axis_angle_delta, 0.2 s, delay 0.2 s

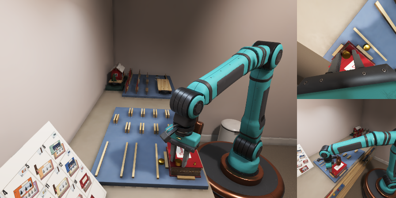R 454 -565 82, 0 0 -100, -66 -75 0, 34. Base. Camera 969 -741 532, -92 10 -38, 9 99 5

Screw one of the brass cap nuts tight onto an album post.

position: -0.1 0.0 -0.1; rotation: 0.00 0.00 1.00 28.8
base: 0.0 0.0 0.0
